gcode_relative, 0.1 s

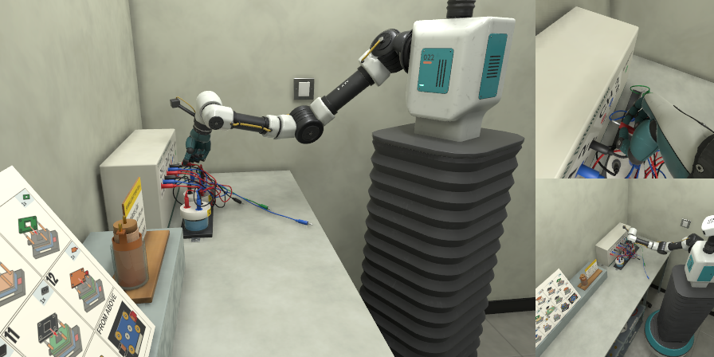R 522 -560 140, 50 9 -86, -46 -81 -35, 0, tips 18 36 106, 18 56 108, 7 45 62, -11 44 55, -23 42 50. Base. Camera 1017 562 512, -56 -76 -33, -80 59 0

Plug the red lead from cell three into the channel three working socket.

G91 G1 X1.3 Y-1.2 Z1.3 A0.7 B1.4 C0.5 S0.0
